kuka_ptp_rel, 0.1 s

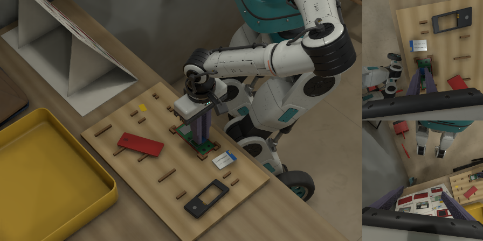R joints 112 19 -78 84 -70 110 -109, 436 -64 1094, 0 0 -100, 0 100 0, 128. L joints -33 113 11 124 93 -60 -22, 339 368 812, 0 0 -100, 90 45 0, 14. Torso joints 306. Camera 574 1240 2041, -13 -60 -79, -97 24 -3

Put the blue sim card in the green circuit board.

L: GRIP(29.3)
